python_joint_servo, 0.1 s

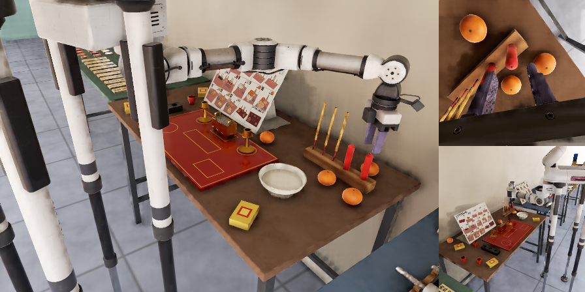R joints 21 89 88 65 92 91 -36, 626 -515 157, 0 1 -100, -77 -64 0, 42. Torso joints 680. Base. Camera -312 -653 631, 69 52 -50, 60 -80 1
arm.servo_j([0.359, 1.552, 1.540, 1.139, 1.600, 1.596, -0.624])
arm.gripper.move(0.042)
torso.move(0.680)
base.move(0.000, 0.000, 0.000)

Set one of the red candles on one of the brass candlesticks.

arm.servo_j([0.358, 1.542, 1.547, 1.138, 1.608, 1.585, -0.622])
